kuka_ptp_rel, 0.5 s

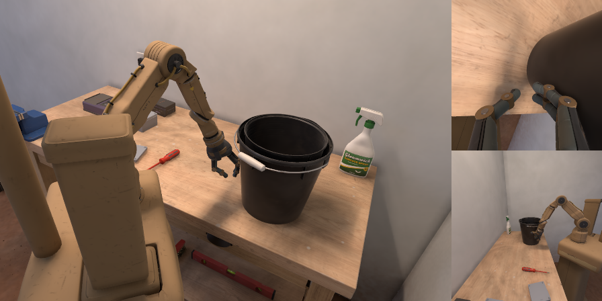R joints 58 38 115 -69 25 103, 179 -331 106, -14 -39 -91, -31 -85 41, 17, tips 0 -17 122, 10 15 123, -10 14 123. Torso joints 568. Camera -542 -59 703, 79 -28 -55, -29 -95 6

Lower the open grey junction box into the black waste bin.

PTP_REL {A1 7.60, A2 7.50, A3 -13.59, A4 -2.64, A5 1.03, A6 -6.86}
GRIP(18.4)
SET_middle({middle_x 0.0, middle_y 1.8, middle_z 0.7})
